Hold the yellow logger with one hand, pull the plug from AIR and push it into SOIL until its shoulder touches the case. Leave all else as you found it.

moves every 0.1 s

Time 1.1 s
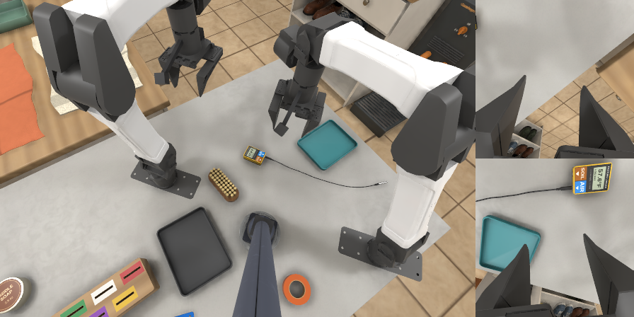C564 R535633337500600498405501531075 L467619358501600499405501532075

hold
R500498498501502503500 L505500497501505498500
R500496495502506508500 L513500491502512496500
R500494489504510513500 L522500484504521494500
R500491485505513517500 L530501477504530492500
R499488485507515521500 L535503474504535491500
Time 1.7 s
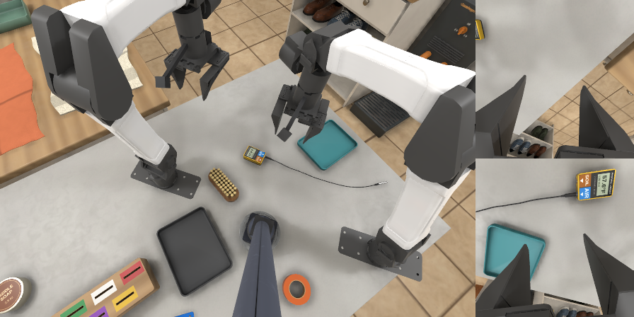C564 R537634332495600497407496535075 L471619355503600500411503546075

R496489486508516523500 L537505474503537491500
R494493486508517523500 L538508476503538491500
R493495486507517523500 L538511477503538491500
R492495487507517523500 L538512477504538491500
R493494488507517524500 L537514476504538491500
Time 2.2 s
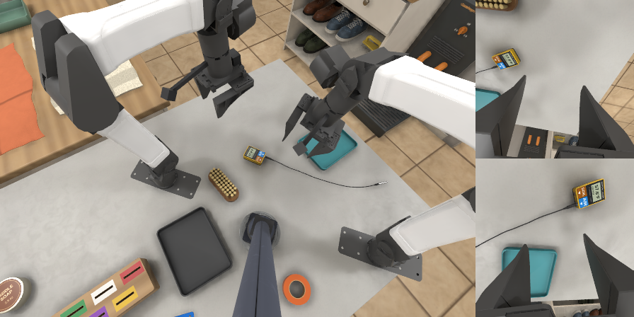C564 R539633323474596505417475550075 L485622345511599500441507580075

R494494488507517524500 L537518476503539491500
R495494488507516524500 L537524477502539493500
R495493487507516524500 L536528479501539493500
R496493487507516524500 L536531480502539493500
R496492487506516524500 L535533481502539493500
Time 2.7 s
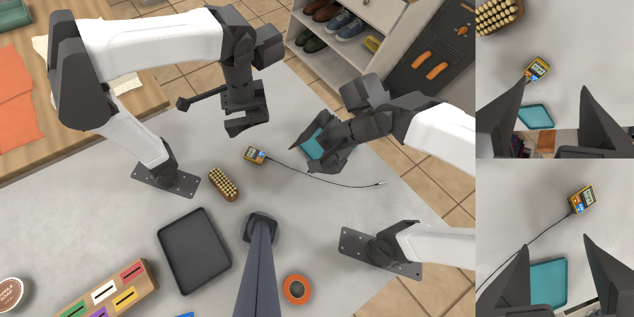C564 R540634315455587517436454562075 L496629336516599495483508598075

R497491487506516524500 L534533481502539492500
R497491488505515523500 L532532482502539491500
R497491488505514522500 L530531484502537491500
R497491490504512519500 L526529487502533492500
R497492492503511517500 L522526489501529493500
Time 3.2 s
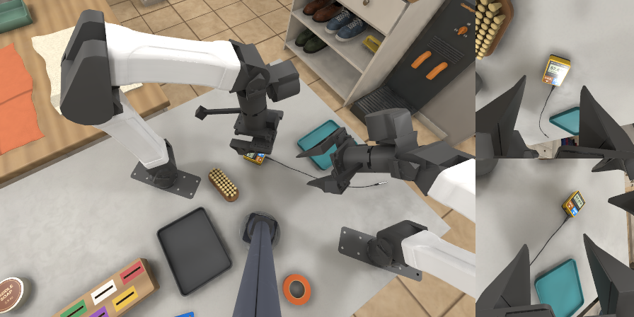C564 R541633308440574531459438567075 L505639329520598490526505596075

R498493496502508513500 L518521493501522494500
hold
hold
hold
L503507498
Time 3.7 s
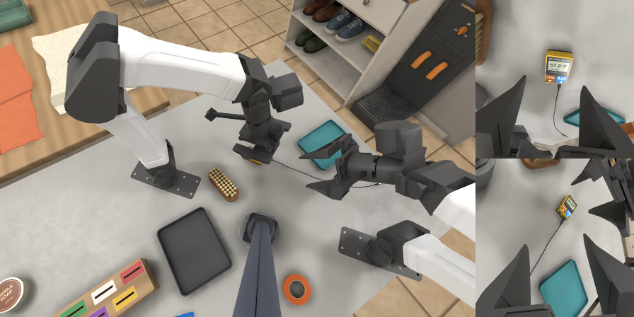C564 R541632307436567536469434568075 L510643328523597488542501591075

L499513500499499501500
L496521504499494503485
L494531506500492504500
L495537507500490503500
L497536507501491502500
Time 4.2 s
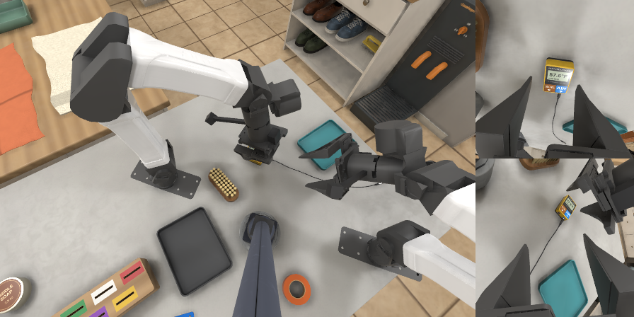C564 R541631307435567537469433568075 L508649329520597488539503592060

L500529506501492500500
L504519506
L505511505
hold
hold
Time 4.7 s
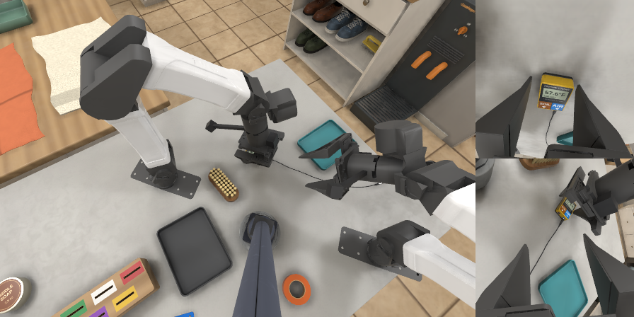C564 R541632307435567537469433568075 L509656330522597490534503594060

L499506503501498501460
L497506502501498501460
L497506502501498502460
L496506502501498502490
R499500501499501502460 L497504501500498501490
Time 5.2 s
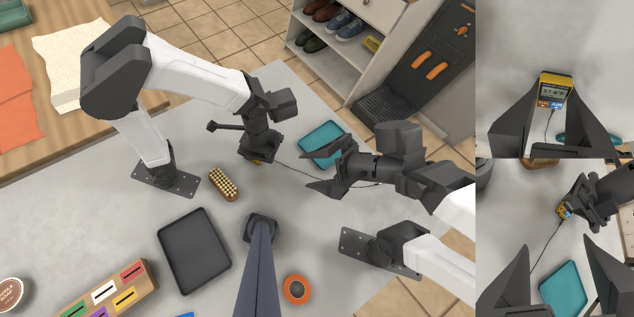C564 R541632307435567537469433568075 L509656330522597490534502594039

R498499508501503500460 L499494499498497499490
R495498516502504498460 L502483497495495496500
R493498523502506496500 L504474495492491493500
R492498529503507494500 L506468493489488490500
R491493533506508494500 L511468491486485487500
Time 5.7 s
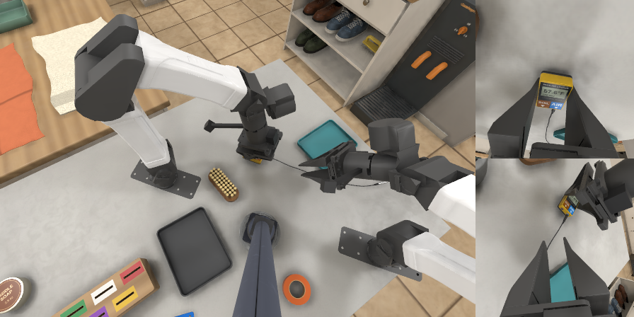C564 R539633310439570536469436570024 L509652329526596487529505596039

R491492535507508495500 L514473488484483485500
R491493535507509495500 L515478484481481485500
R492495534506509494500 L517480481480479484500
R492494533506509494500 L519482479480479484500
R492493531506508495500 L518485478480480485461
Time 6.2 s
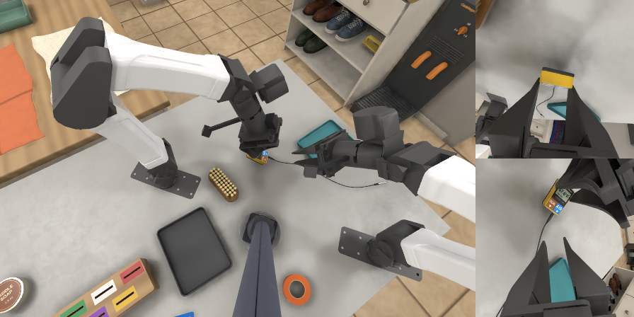C564 R536634318447573542468436570024 L513645326544587479510518598039

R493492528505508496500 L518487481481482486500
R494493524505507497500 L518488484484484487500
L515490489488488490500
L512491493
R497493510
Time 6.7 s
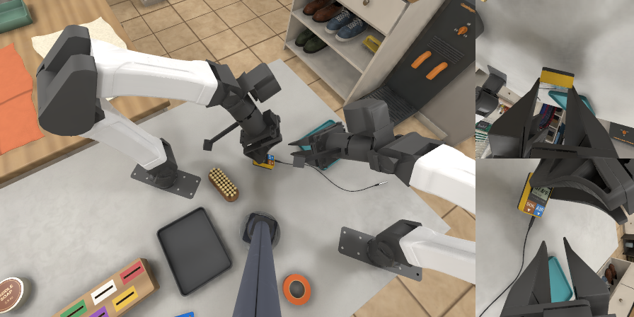C564 R535634324453574548469436570024 L516642321557578475497533594039

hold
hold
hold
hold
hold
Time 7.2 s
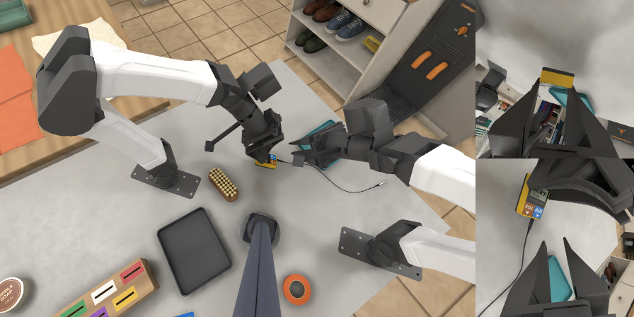C564 R535634324454574548470436570024 L517642321558577475495534594039

hold
hold
R500496497501499501500 L495499501502506496500
R505499489500498500500 L488502504506513495500
R509499485499498500500 L482505510511520493500
R512500481 L478509514515525492500
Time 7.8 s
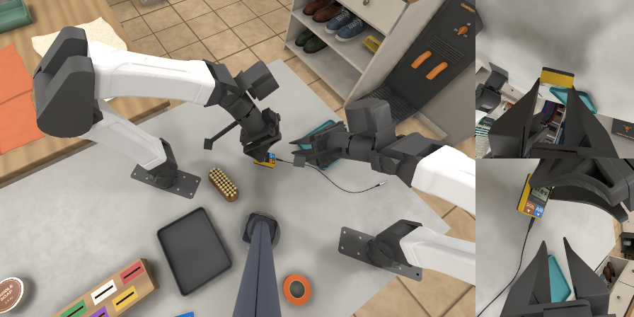C564 R536632324453573550470434569024 L516642322559577474502530595039

R513504478 L481513516517527490500
R513507479 L485517517518527489500
R512507481 L489523513515524490500
R510506484 L493526509511521492500
L498524506508516493500
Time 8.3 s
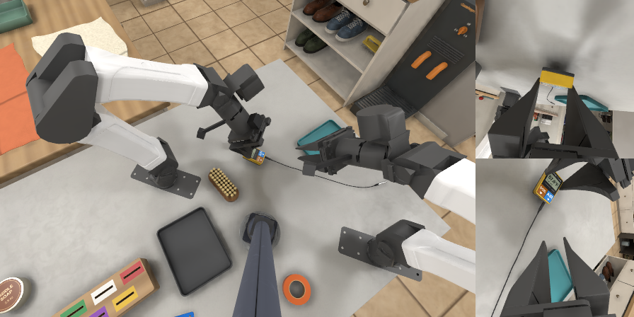C564 R539631319453573549470434569024 L509649328557577473527513595039

L502520504505512495500
L502516503504508496500
hold
hold
R503506494
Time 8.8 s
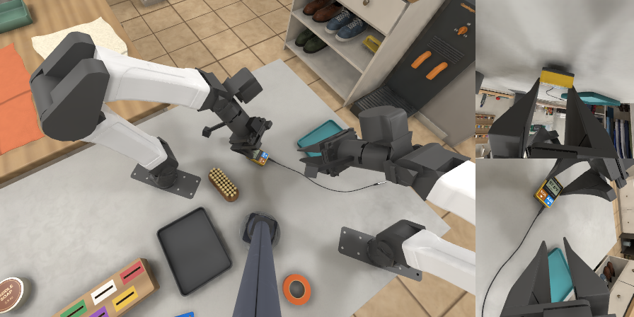C564 R540631319453574549469435569024 L512651329561573470538506592039

hold
L490514501501500505519
hold
hold
hold
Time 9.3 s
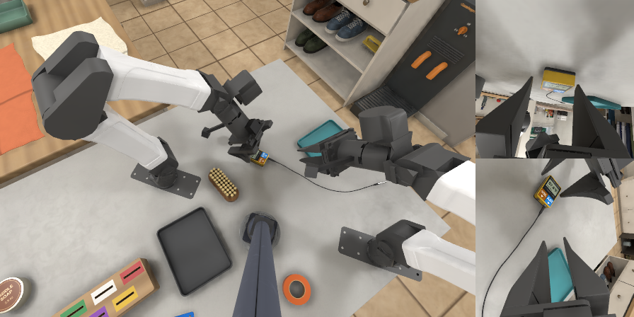C564 R540631318453574548469435569024 L511653328559574470538507592058

L496506502502499504500
L498505500504498509500
L501504497506497515500
L501503498509496521500
L502501501512496525500
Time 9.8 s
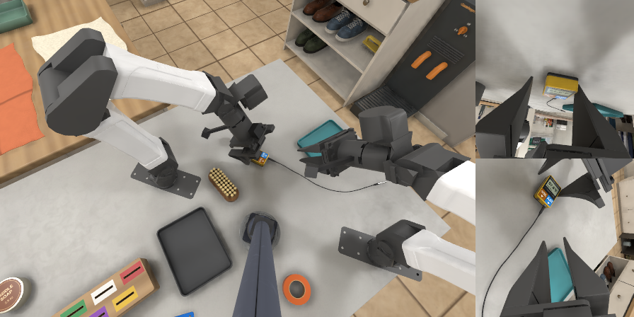C564 R540631318453574548469435569024 L511654326552581472539507592058

L498502506515495527500
L492506507515495529500
L488507506514495528500
L486506506512496524500
L488504506509496517500
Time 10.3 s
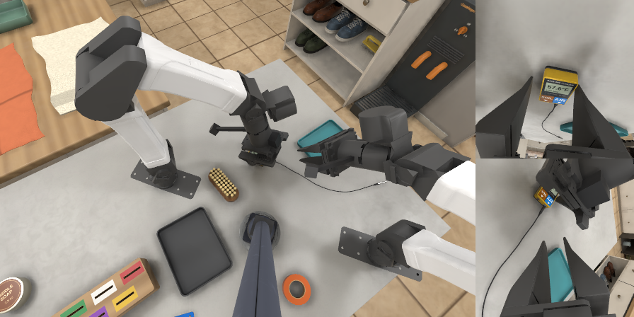C564 R540632318453574548469435569024 L513655327528595485536504593058

L490501505
hold
hold
L499499501502499503460
L501499501501499502460
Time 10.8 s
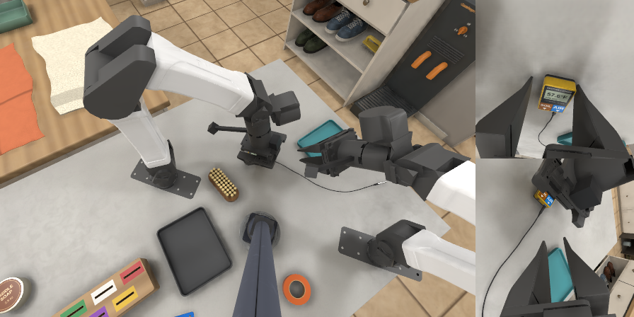C564 R540632318453574548469435569024 L510656328521597490534503594053

L501499500501500502460
L502499500501500501490
L502499500501500501490
L502499500500500501490
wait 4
R499500501500500500500 L503491499498497498500
R497496508501501501500 L504483497495495496500
R495495511 L506475495492491493500
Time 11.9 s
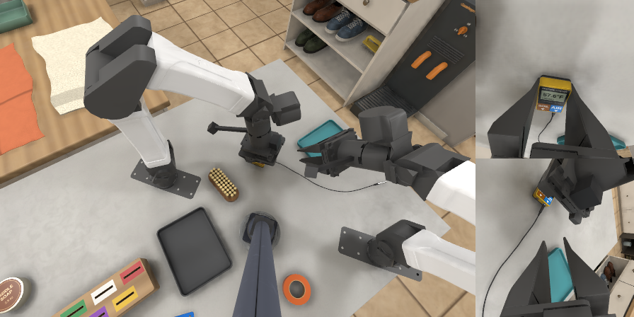C564 R540632318453574548469435570024 L509655328520597489532504595039

R495495513502502501500 L509469493489488489500
R494493514 L512470490487484486500
R493491515 L514475486484482485500
R492492515 L515479482482480485500
R492493514503501501500 L517482479480479485500
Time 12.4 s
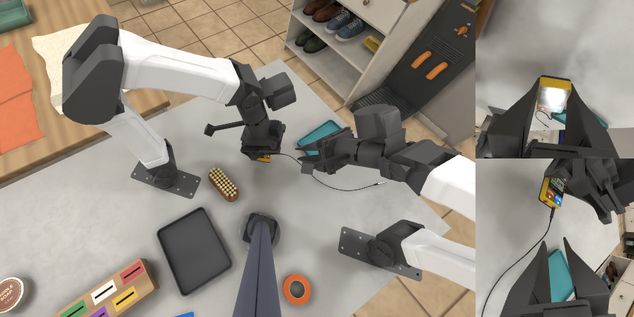C564 R539633320454575548470436571024 L513647325536591482516513598039

R492492513 L517485478480478485500
R492492513 L518486478480479485500
R493491512 L518487481482481485500
R493492511 L518488485484484487500
L515490490488488490500
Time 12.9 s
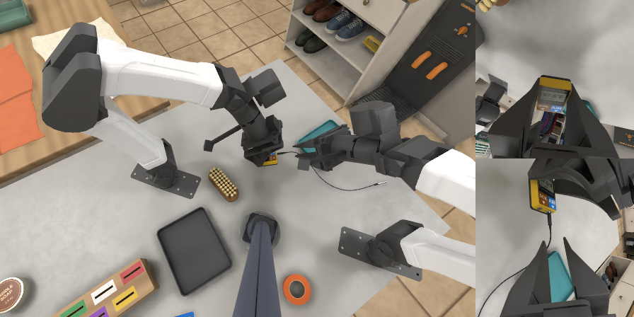C564 R538633322454575547469436571024 L516644319552581475498530595039

hold
hold
hold
hold
hold
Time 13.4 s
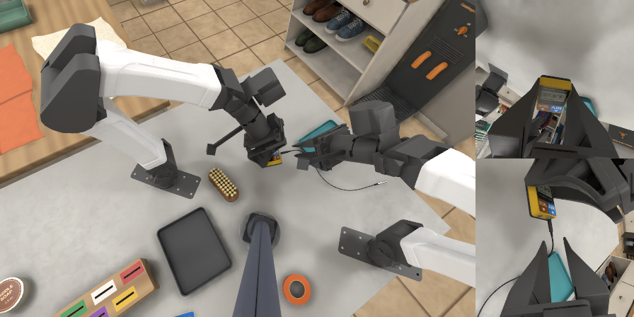C564 R537633323454575548469436570024 L518643318556579474495534594039

R493503503500499502496
R490513500498498503500
R485520501497497503500
R482524501497496504500
R483522501497496504500
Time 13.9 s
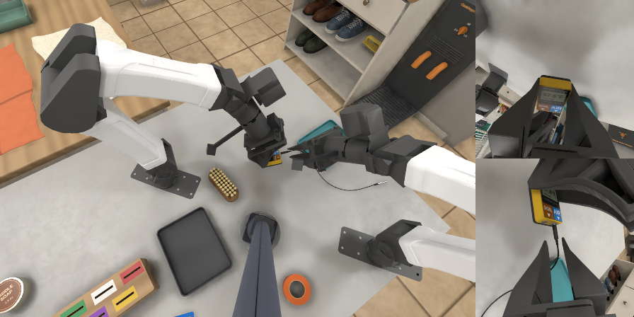C564 R535639323453576544468438572020 L518643318556579474495535594039

R485515503499496505500
R488506503
hold
R493501500
hold
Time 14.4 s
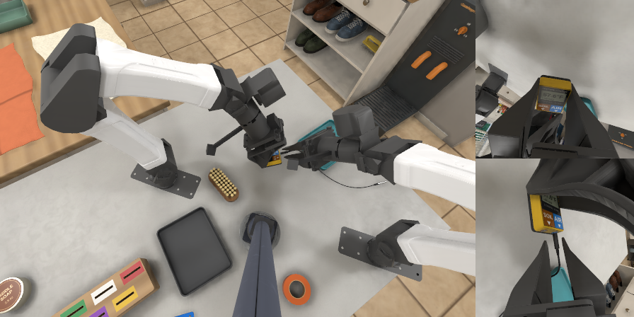C564 R532641325450574544468437571020 L518643318556579474495535594039

hold
hold
hold
R495501495498498502500 L502497497497499498500
R494500495498497503500 L501497495496498498500
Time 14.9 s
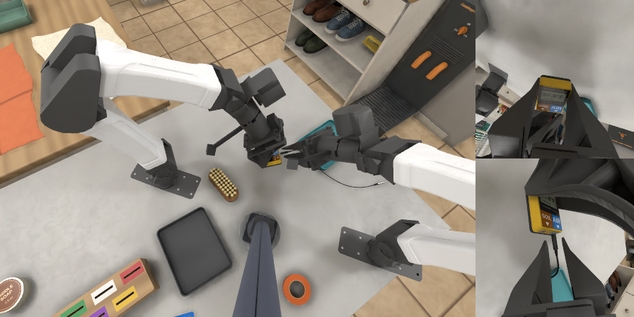C564 R532641325449574544468436570020 L518643318556579474495535594039

L501497495496498499500
R495500495
hold
hold
hold
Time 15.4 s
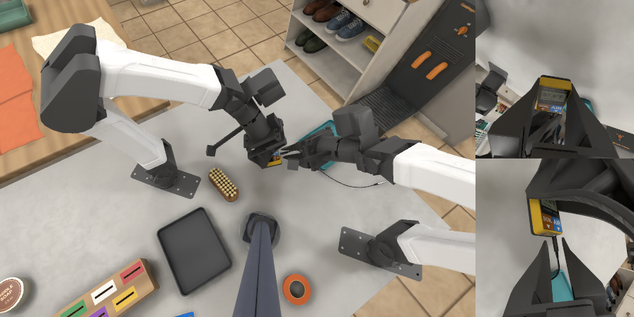C564 R531641324447574543468437571020 L518643318556579473493536593039

R497501497499499501480
hold
hold
hold
hold
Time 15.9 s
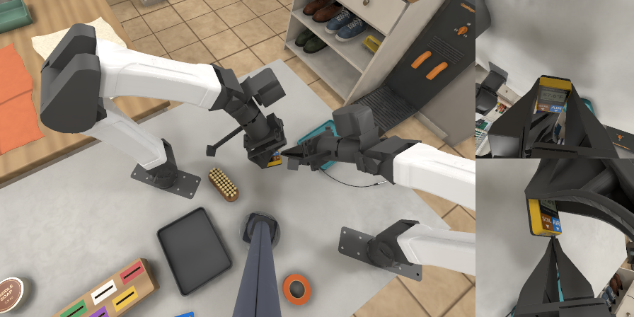C564 R531640324447573543469436571004 L518643317556579473493537593039

hold
R503500504502500498500 L483507493497499507500
R508499511505502496500 L465517489495499517500
R513499515507504494500 L450522485493498524500
R515499517507506493500 L438526482492497530500
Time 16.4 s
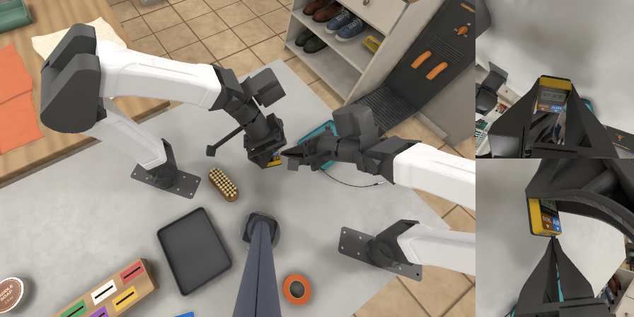C564 R532640325448573544468436570004 L517643317555579473493537593039

R515499517 L436526481491497531500
R514499516 L441524483492498528500
R508498511502506498500 L457516492495499519500
R497495500498501503500 L493500507501501502500
R488493492495498507500 L522487523506503487500
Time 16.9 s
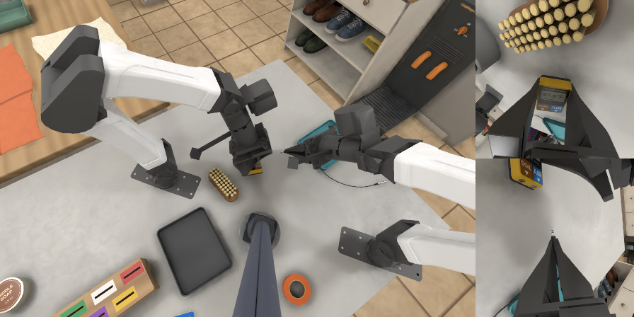C564 R534641327452575546468436570004 L505648314539586469484540590039

R483491488494496509500 L535481529509504480500
R485492488 L536481526508505480500
R487493491496496506500 L529484518
hold
L512492505502503493500
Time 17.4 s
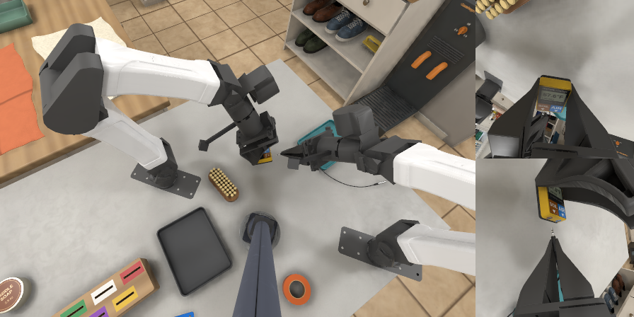C564 R531640324447573542470437572004 L512645321550582474492535594039

hold
hold
R495497498498500502500 L510493503500499495500
L511494503500498495500
hold
R495497498
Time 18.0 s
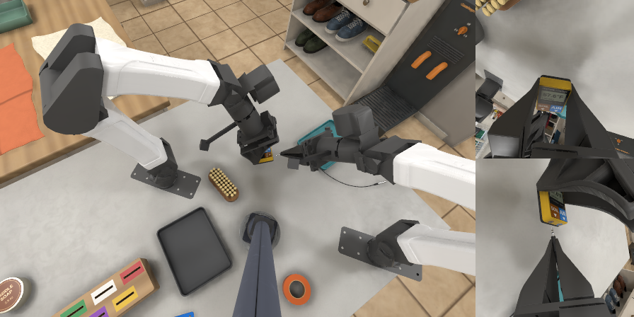C564 R531640324446573541470437572004 L513645321552582474493534594039

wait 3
L506495501
hold
hold
R494498496499498501500 L502495494496499499500
R491498493499497502500 L498495489493499501500
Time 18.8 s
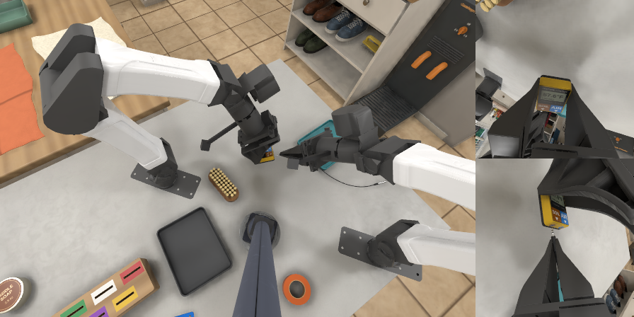C564 R530640323446573541470438572004 L514645321552581474492534594039

R491498493 L498495488492499501500
hold
hold
L500496494
hold
hold
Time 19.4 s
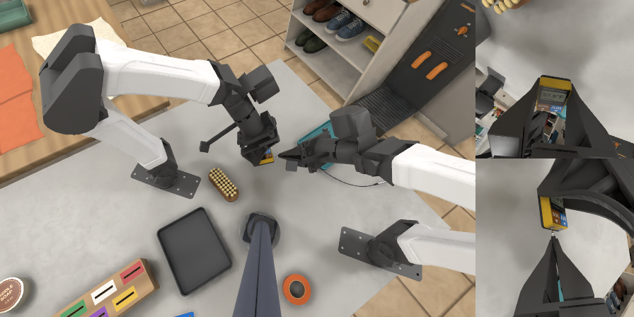C564 R529640322445573540469438572004 L513644319552581471491539592039

R493493499501498503500 L504498500500499498500
R490488499502497505500 L508498504502499497500
R487487499502496506500 L512497506503499495500
R486487498502495506500 L516494508504500493500
R485488496501495506500 L522490509505500489500
R485490494500494506500 L527487510505500487500
R485491494 L529486510505500486500
L528486510
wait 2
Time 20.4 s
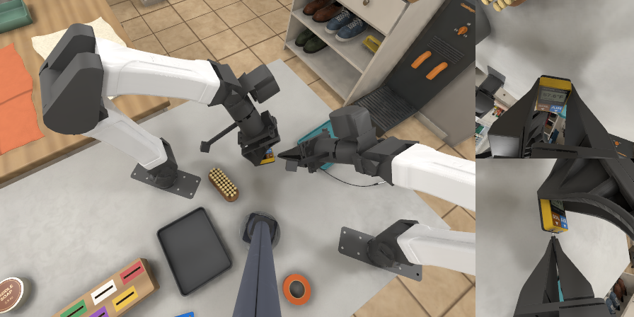C564 R529640322444573540469437572004 L514644319553580471492538592039

R486491494
hold
R486491493 L528485510505500486500
R485494490499493505500 L538477511506501481500
R483497486497492505500 L549468513507502474500
R478497482496490506500 L560457516509503468500
R474497479496489507500 L569448519510503463500
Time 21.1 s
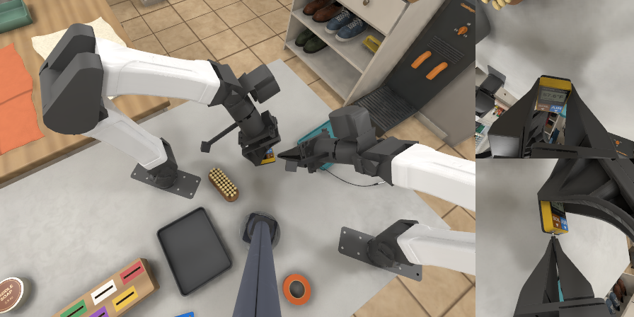C564 R528640322444573539469437571004 L515644319553580471492538592039

R473497478496488508500 L573443521511503460500
R473496477496488508500 L576440522511503458500
R476496478495488508500 L575440522512503459500
R477496479496489508500 L571443521511503461500
R483497485497492506500 L554460516508502471500
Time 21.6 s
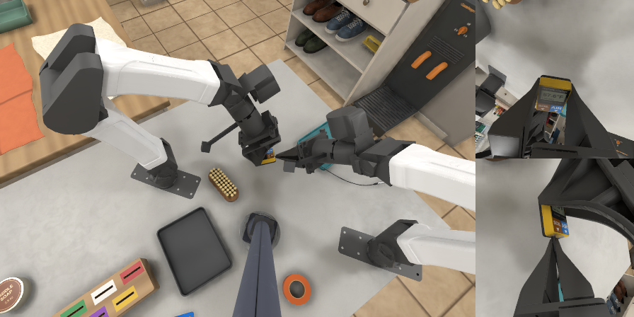C564 R527640322444573539469437572005 L514644319553580471492538592039

R489499492498495503500 L532478509505501483500
R495501499500499501500 L509494502502500495500
R500502504501502499500 L490505496499499505500
hold
R498501502500501500500 L497502498500499502500
R498501501500500500500 L498501499500500501500
L499501499
hold
hold
R498501501500500500517
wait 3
R500497499500499501500
R505490496500497503500
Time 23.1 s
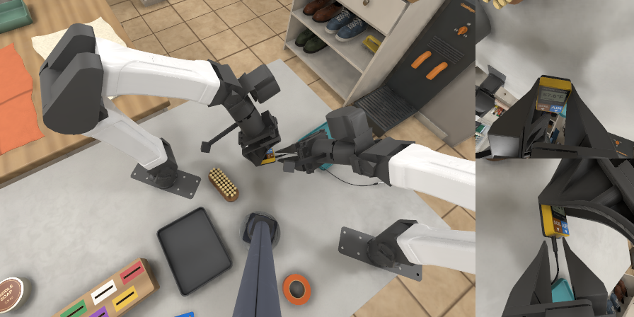C564 R527640322444573539469438572022 L514644319553580471492538592039

R509481492500495505500 L498501501502503502500
R512473487500493507500 L495502506507508505500
R514471481498492508500 L492504512512514508500
R514477472496490508500 L490505518517520510500
R513483467494490508500 L489506522520524511500
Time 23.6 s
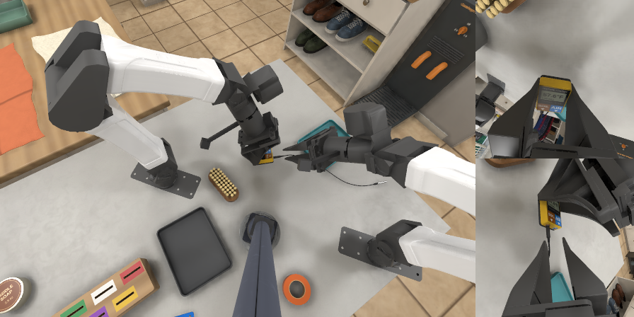C564 R532633320438569538471435570022 L513645321546584472498532595039

R512487465493490507500 L486509524521525512500
R509491465493490506500 L484516522521526513500
R507497467493491505500 L484525520521525513500
R505501471493493504500 L486529517519523512500
L490528514517521510500
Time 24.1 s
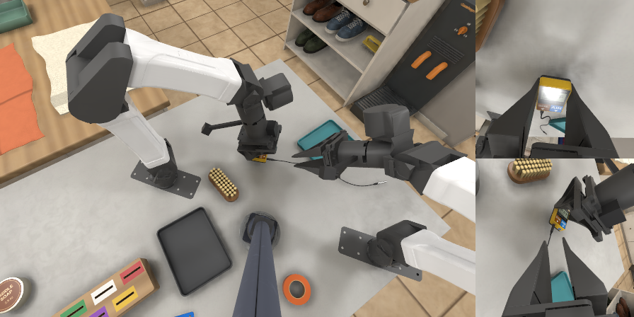C564 R535628312431565531470435570022 L509651327528594481521513597039

L492526512515517508500
L494522509512513506500
L497516507509509503500
hold
L499510505504504501500
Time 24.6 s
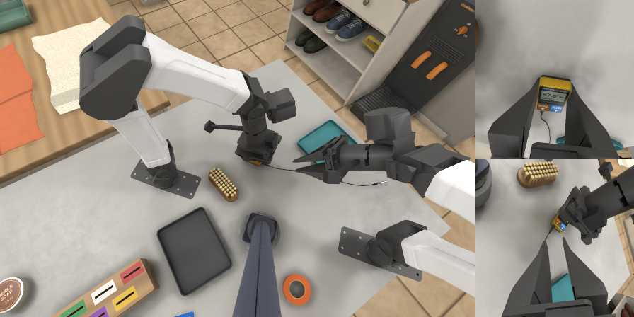C564 R535628309429565528469436571022 L507656329520597489534503594039

hold
hold
L497509502502502502523
hold
hold
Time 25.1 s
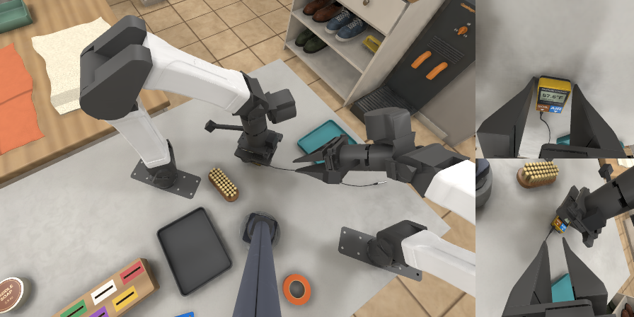C564 R535628309429565528469436571022 L508656330521597491535501594062

hold
L496498499500501502500
L498479499499501499500
L496459500498501498500
L492441503497501497500
